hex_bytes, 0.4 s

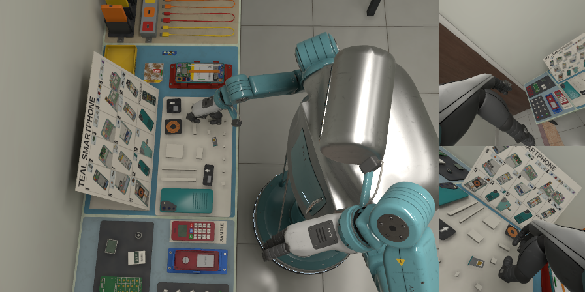R -96 1416 551, -1 99 -12, -100 0 9, 17, tips 17 24 106, 17 69 108, 6 44 74. L 111 813 99, 0 100 0, 97 0 24, 96, tips 15 12 123, 21 -106 124, 4 -106 125. Base. Camera 2296, -3 95 32, 100 4 0

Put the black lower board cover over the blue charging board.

BFF76D8EA7FA7F9841D19800800800800800800800800800800800800800800800000800800800800800800800800800800800800
